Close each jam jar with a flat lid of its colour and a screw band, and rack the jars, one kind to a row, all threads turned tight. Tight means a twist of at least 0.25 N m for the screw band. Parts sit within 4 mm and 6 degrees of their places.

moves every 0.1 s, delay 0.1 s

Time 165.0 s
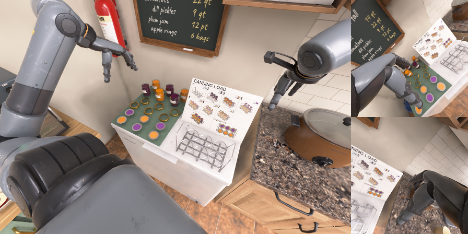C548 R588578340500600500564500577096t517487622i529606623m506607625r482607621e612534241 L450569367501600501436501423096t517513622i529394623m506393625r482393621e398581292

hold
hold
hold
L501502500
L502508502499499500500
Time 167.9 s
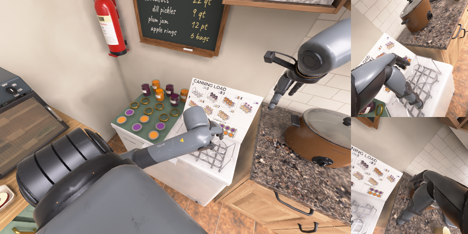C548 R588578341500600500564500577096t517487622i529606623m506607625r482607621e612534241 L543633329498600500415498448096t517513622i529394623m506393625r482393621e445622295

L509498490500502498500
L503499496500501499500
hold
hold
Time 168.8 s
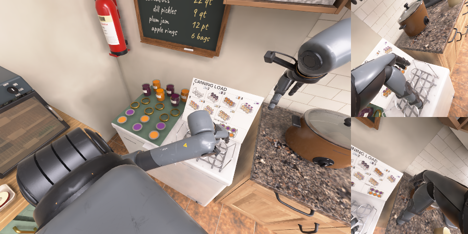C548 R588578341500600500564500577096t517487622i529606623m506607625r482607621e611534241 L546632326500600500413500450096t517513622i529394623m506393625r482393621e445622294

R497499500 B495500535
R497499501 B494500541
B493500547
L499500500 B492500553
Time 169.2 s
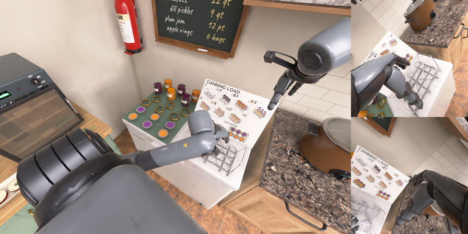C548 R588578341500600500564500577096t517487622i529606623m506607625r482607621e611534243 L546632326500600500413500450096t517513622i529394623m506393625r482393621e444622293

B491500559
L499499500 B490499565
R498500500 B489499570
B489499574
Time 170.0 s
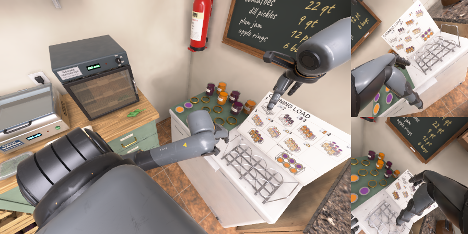C548 R588578341500600500564500577096t517487622i529606623m506607625r482607621e611534244 L545632326500600500413500450096t517513622i529394623m506393625r482393621e443622292

B487499584
B487499583
B488499582
B488499580
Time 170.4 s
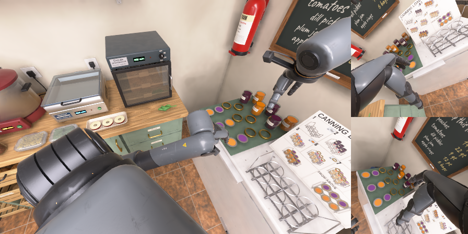C548 R588578341500600500564500577096t517487622i529606623m506607625r482607621e611534244 L545632326500600500413500450096t517513622i529394623m506393625r482393621e443622292

B488499578
B489499573
B490499569
B490499564
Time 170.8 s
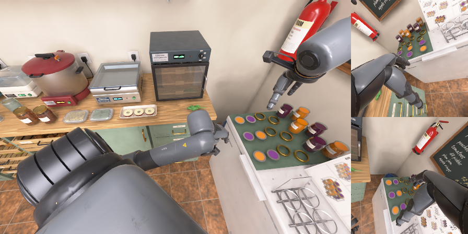C548 R588578341500600500564500577096t517487622i529606624m506607625r482607621e611534243 L545632326500600500413500450096t517513622i529394623m506393625r482393621e444622292

L501500500 B491499560
R501500499 B492499554
B493499547
R502500499 L501500499 B494499540
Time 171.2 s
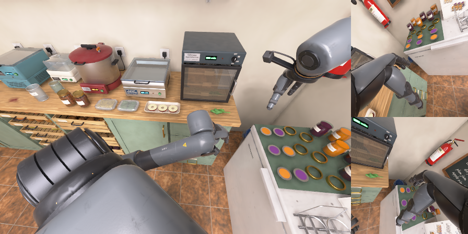C548 R588578341500600500564500577096t517487622i529606623m506607625r482607621e611534242 L545632326500600500413500450096t517513622i529394623m506393625r482393621e444622293

B495499532
B496500525
B497500518
R502500499 L502500499 B498500511
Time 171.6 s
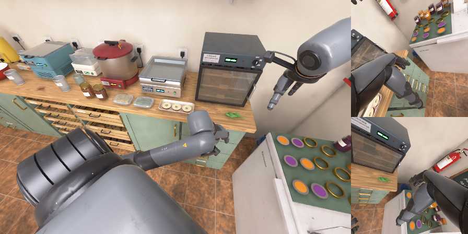C548 R588578341500600500564500577096t517487622i529606623m506607625r482607621e612534241 L546632326500600500413500450096t517513622i529394623m506393625r482393621e445622294

B501500504
L501500500 B508500500
B517500499
B526500500
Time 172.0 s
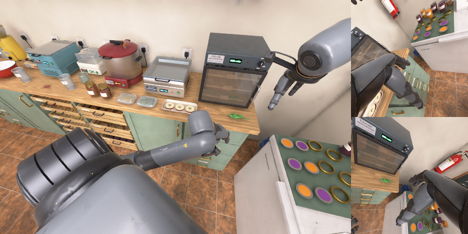C548 R588577341500600500564500577096t517487622i529606624m506607625r482607621e614534242 L546632326500600500413500450096t517513622i529394623m506393625r482393621e448622296

B535500500
B543500501
B550500501
B556500500
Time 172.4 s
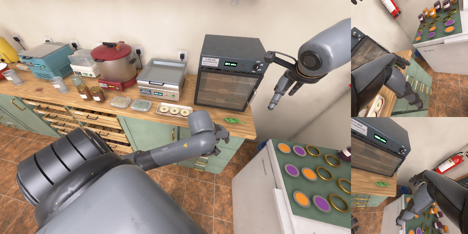C548 R588578341500600500564500577096t517487622i529606623m506607625r482607621e614534243 L546632326500600500413500450096t517513622i529394623m506393625r482393621e448622297

B560500499
B563500499
B565500499
B565500499
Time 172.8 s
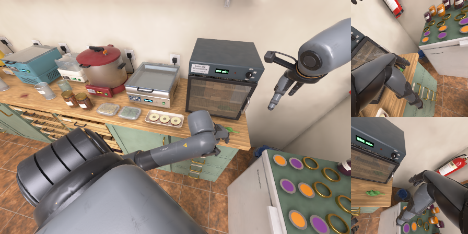C548 R588578341500600500564500577096t517487622i529606623m506607625r482607621e614534243 L546632326500600500413500450096t517513622i529394623m506393625r482393621e448622297

B563500498
B559500498
B554500498
B549500499
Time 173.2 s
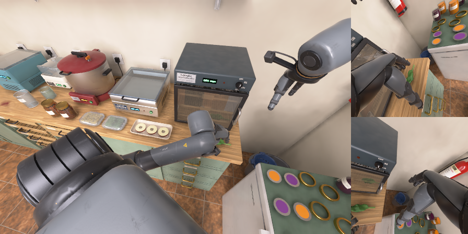C549 R588578340500600500564500577096t517487622i529606623m506607625r482607621e613534242 L546632326500600500413499450096t517513622i529394623m506393625r482393621e447622296

B542500499
B533500499
B524500500
B515500500
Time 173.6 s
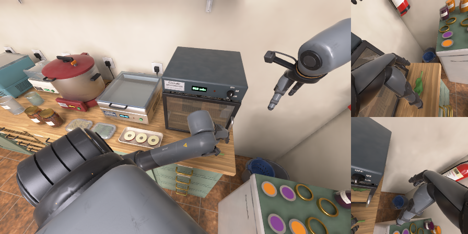C549 R588578340500600500564500577096t517487622i529606623m506607625r482607621e612534240 L546633326499600499413499450096t517513622i529394623m506393625r482393621e446622294

hold
B501500495
R497498497 B500500487
B501500478
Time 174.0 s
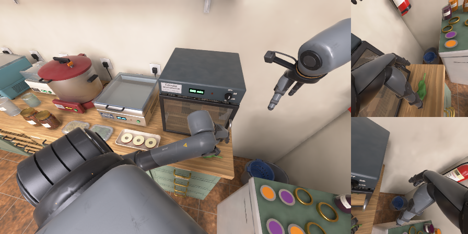C548 R588578341500600500564500577096t517487622i529606623m506607625r482607621e612534240 L546632326500600500413500450096t517513622i529394623m506393625r482393621e447622295

R503501500 L502500500 B501500470
B502500463
B503500456
R500499498 B503500450
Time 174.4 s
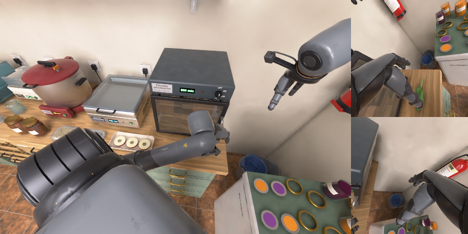C548 R588578340500600500564500577096t517487622i529606623m506607625r482607621e612534238 L546632326500600500413500450096t517513622i529394623m506393625r482393621e447622295

L500500499 B503500444
B504499438
R501500499 L501500499 B504499433
B504499429
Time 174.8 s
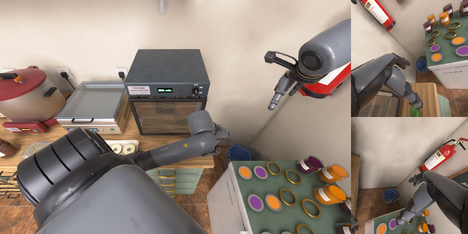C548 R588578340500600500564500577096t517487622i529606623m506607625r482607621e613534237 L546632326500600500413500450096t517513622i529394623m506393625r482393621e449622296

B504499425
B505499422
R500499499 L500499499 B505499419
B505499418
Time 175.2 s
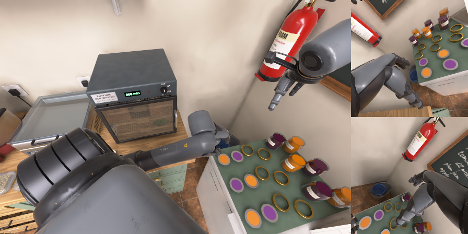C548 R589578340500600500564500577096t517487622i529606623m506607625r482607621e613534236 L546632326500600500413500450096t517513622i529394623m506393625r482393621e449622296

B504499417
B504499417
B505499418
B505499420
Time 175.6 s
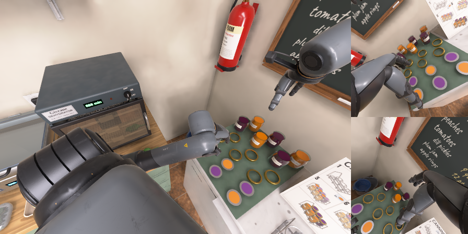C548 R589578340500600500564500577096t517487622i529606623m506607625r482607621e613534236 L546632326500600500413500450096t517513622i529394623m506393625r482393621e449622296

B504499423
B504499426
B504499429
B504499433
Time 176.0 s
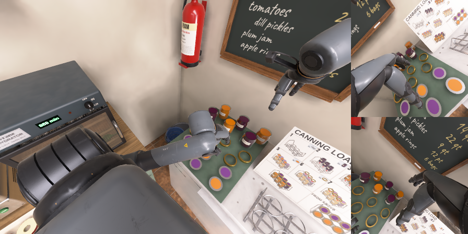C548 R589578340500600500564500577096t517487622i529606623m506607625r482607621e612534240 L546632326500600500413500450096t517513622i529394623m506393625r482393621e446622294

B503499439
L499500500 B503499445
B502499451
R498499500 B502499458
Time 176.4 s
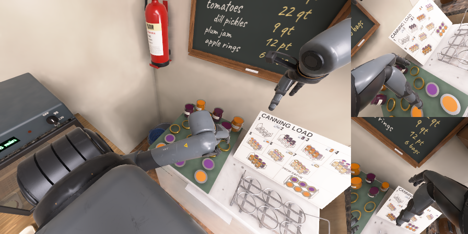C548 R589578340500600500564500577096t517487622i529606623m506607625r482607621e612534238 L546632326500600500413500450096t517513622i529394623m506393625r482393621e447622295

B502499465
R498500501 B501499472
L499500501 B501499480
B500499488
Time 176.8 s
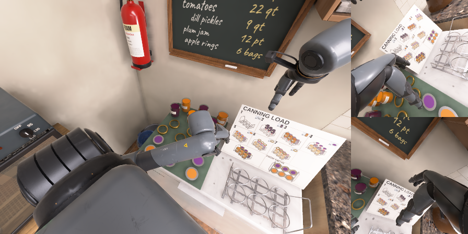C548 R588578340500600500564500577096t517487622i529606623m506607625r482607621e612534240 L546632326500600500413500450096t517513622i529394623m506393625r482393621e446622295

hold
hold
R498499500
hold
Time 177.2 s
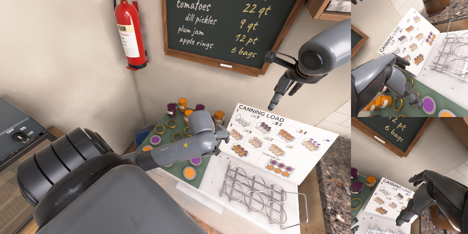C548 R588578340500600500564500577096t517487622i529606623m506607625r482607621e612534240 L546632326500600500413500450096t517513622i529394623m506393625r482393621e446622295

L500500500
hold
hold
hold
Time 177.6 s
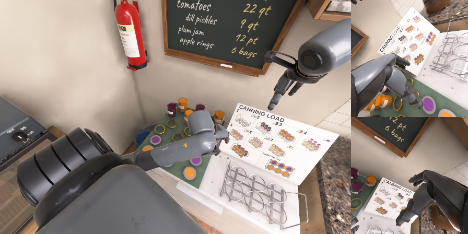C548 R588578340500600500564500577096t517487622i529606623m506607625r482607621e612534240 L546632326500600500413500450096t517513622i529394623m506393625r482393621e446622294

B500500500
Lr500502501
Lr502525501
Lr505554485
Lr505559459
Lr502539447
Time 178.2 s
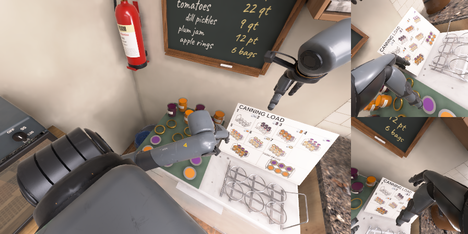C548 R588578340500600500564500577096t517487622i529606623m506607625r482607621e612534240 L546632326500600500413500450096t517513622i529394623m506393625r486434615e446622294

hold
hold
Lr500500495
R501500498 L499501500t500497501i500503501m500503500
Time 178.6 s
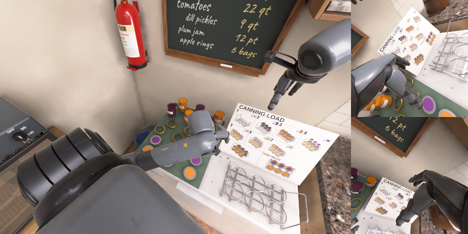C548 R588578340500600500564500577096t517487622i529606623m506607625r482607621e612534240 L546632326500600500413500450096t517513622i529394623m506393625r487459568e446622294

R504500492500501500500 L496507501500502500500t500492502i499508501m500509500
R509500484500502500500 L493516502500504499500t500488502i499511501m500512500
R516499474501504499500 L488530503500507499500i499506500m500505500
R521499465501506499500 L485542503500509499500t500496500i500504500m500505500
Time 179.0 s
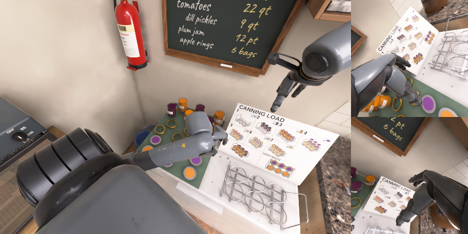C548 R591578336500600500565500576096t517487622i529606623m506607625r482607621e615534234 L544637327501600500411500454083t517503624i528404625m506403625r487459567e440621292

R524500459500506500500 L482550504501510499500m500502500
R525500457499506500500 L481553505501510499500t500491501i500506501m500507500r500500498
R526500457499507500500 L482552505500509499500t500498500i500501500m500501500r500501500
R525500458500507500500 L484546505500508499500t500491500i500505500m500505500r500500498
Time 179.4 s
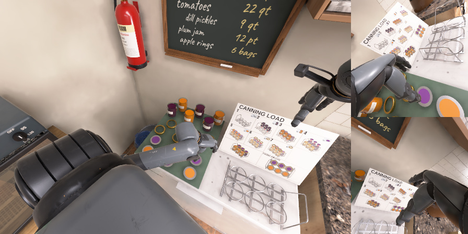C548 R602578318501600501572498569096t517487622i529606623m506607625r482607621e621533216 L536659329501600500405501468073t517497624i528408625m506407625r487459566e429617289

R525500458500506500500 L488533503500507499500t500504499i500498499m500498500r500500501
R526500457500506500500 L492520502501504499500
R526500456499506500500 L497510500
R525500457499507500500 L499503499500501500500
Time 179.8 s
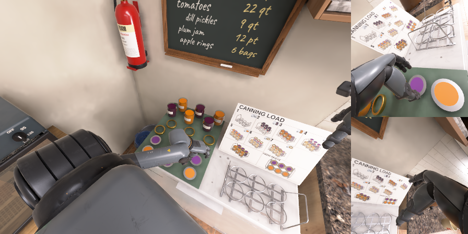C548 R613578300502600502579497562096t517487622i529606623m506607625r482607621e621532195 L532672330503600501403503475075t517499624i528407624m506407625r487460567e426615289

R525500458500507500500
R525500458500506500500
R526500458499506500500
R525499458499506500500
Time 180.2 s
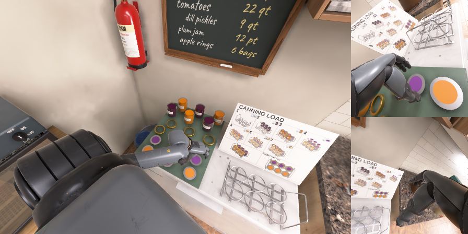C548 R625578281502600502584497554096t517487622i529606623m506607625r482607621e614530175 L532672330503600501403503476077t517500624i528407624m506406625r487459567e426615290

R525499458500507500500
R526500457500507500500
R525500457499506500500
R525500458499506500500
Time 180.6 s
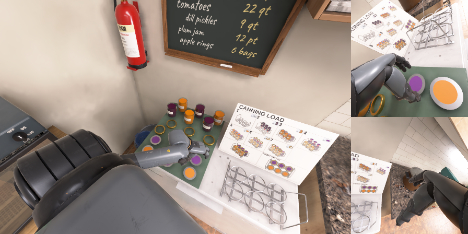C548 R636578263502600502589497545096t517487622i529606623m506607625r482607621e603527160 L532672330503600501403503476077t517500624i528407624m506406625r487459567e426615290

R526500458500507500500
R526500458500507500500e474498478
R525499458500507500500
R525499458500506500500
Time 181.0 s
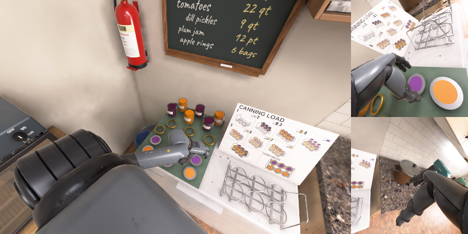C548 R647578244502600501593497536096t517487622i529606623m506607625r482607621e591525150 L532672330503600501403503476077t517500624i528407624m506406625r487459567e426615290

R524501459500506500500
R521500464500506500500
R516500473
R511500483499502500500
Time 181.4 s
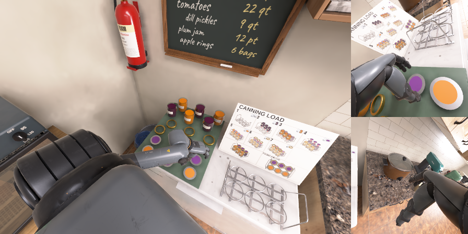C548 R657577228502600501596497528096t517487622i529606623m506607625r482607621e583524145 L532672330503600501403503476077t517500624i528407624m506406625r487459567e426615290

R505500492499502500500
hold
hold
hold
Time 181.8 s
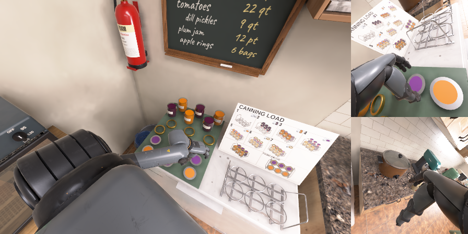C548 R659578225502600501596498527096t517487622i529606623m506607625r482607621e582524145 L532672330503600501403503476077t517500624i528407624m506406625r487459567e426615290

hold
L499504500
L499509501500499500500
L499514501
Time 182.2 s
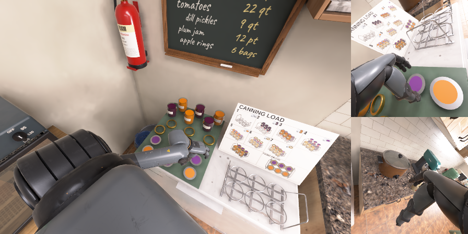C548 R659578225502600500596498527096t517487622i529606623m506607625r482607621e583524145 L531673331502600501403503476077t517500624i528407624m506406625r487459567e426615289

L499516501
L499514500
L500510500
R500500500 L499505500500500501500
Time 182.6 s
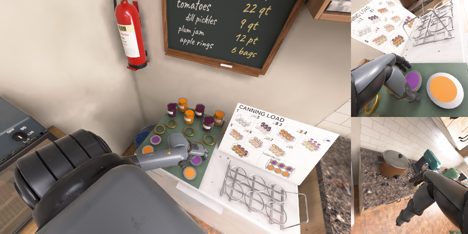C548 R659578225502600500596498527096t517487622i529606623m506607625r482607621e583524145 L531680331503600500403503475077t517500624i528407624m506406625r487459567e427616288

hold
hold
L500500500
L500502500
L500504500
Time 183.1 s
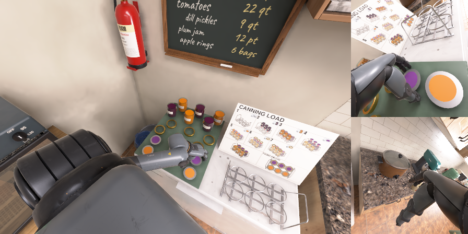C548 R659578225502600500596498527096t517487622i529606623m506607625r482607621e583524145 L531680331502600500403502475077t517500624i528407624m506406625r487459567e427616289

L500504500
L500504500
L500500500
hold
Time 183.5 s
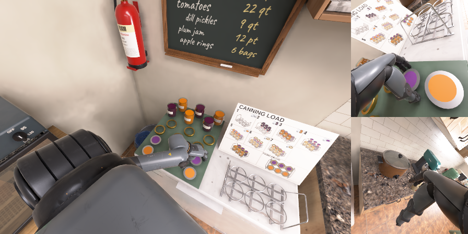C548 R659578225502600500596498527096t517487622i529606623m506607625r482607621e583524145 L531681331502600501403502475077t517501623i528407624m506407624r487459567e428617289

hold
hold
hold
hold
L499497500
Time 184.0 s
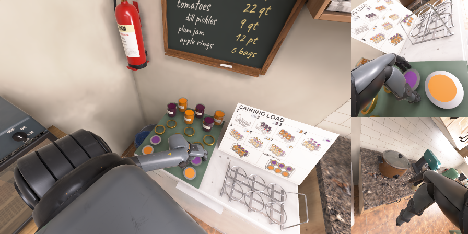C548 R659578225502600500596498527096t517487622i529606623m506607625r482607621e583524145 L531681331502600501403502475078t517501623i528407624m506406625r487459567e428617289

L499494500500501500500
hold
hold
hold
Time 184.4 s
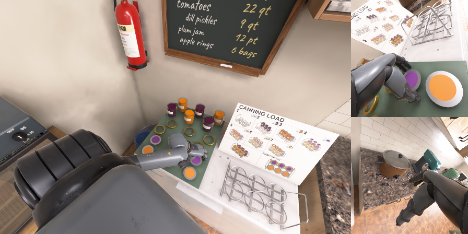C548 R659578225502600500596498527096t517487622i529606623m506607625r482607621e583524145 L531680331502600501403502476077t517500623i528407624m506406625r487459567e427616289

Lt500494500i499507500m500505500
hold
Li499506500m500505500
Lt500495500i499506500m500505500
Lt500495500i499506500m500505500
